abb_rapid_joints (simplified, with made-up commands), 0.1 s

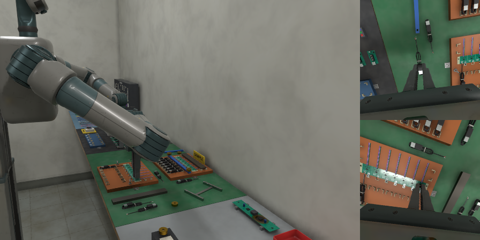R joints 54 23 -86 115 -124 94 77, 437 -40 39, -1 0 -100, 21 -98 0, 5. L joints 70 60 -100 125 -115 74 71, 438 309 75, 0 0 -100, 3 -100 0, 14. Torso joints 814. Base. Camera 153 -1203 565, 38 90 -22, 92 -39 1
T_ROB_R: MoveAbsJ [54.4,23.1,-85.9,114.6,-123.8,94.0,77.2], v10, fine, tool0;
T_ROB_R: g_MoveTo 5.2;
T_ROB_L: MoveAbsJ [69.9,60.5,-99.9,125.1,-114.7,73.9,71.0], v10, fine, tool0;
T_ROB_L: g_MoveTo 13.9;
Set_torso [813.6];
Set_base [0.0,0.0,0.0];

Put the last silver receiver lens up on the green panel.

T_ROB_R: MoveAbsJ [52.9,12.5,-85.8,109.7,-126.0,97.4,86.5], v500, fine, tool0;
T_ROB_R: g_MoveTo 0.2;
T_ROB_L: g_MoveTo 0.0;
Set_base [-0.1,0.1,0.0];
